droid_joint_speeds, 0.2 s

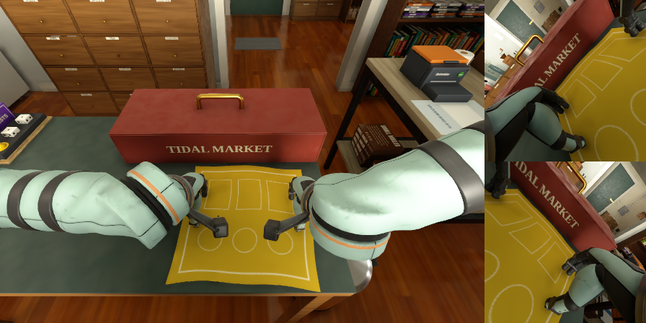R joints 129 59 -110 137 -151 86 -87, 481 -104 19, 1 0 -100, 100 -4 1, 53, tips 13 7 104, 18 72 105, 3 72 105. L joints 86 54 -61 134 87 -121 131, 488 86 18, 1 0 -100, -100 4 -1, 52, tips 12 -7 104, 18 -72 106, 3 -72 105. Torso joints 94. Base. Head 0 28. Camera 267 0 402, 66 0 -75, 0 -100 0

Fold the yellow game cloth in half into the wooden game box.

[-0.02, -0.01, -0.01, -0.01, -0.02, 0.00, 0.01, 0.35, 0.000, 0.000, 0.000, 0.000, 0.000, 0.000, 0.000, 0.000, 0.000, 0.00, 0.00, 0.00, 0.00, 0.00, 0.00, -0.01, 0.35, 0.000, 0.000, 0.000, 0.000, 0.000, 0.000, 0.000, 0.000, 0.000, 0.000, 0.000, 0.000, 0.00, 0.00, 0.00]
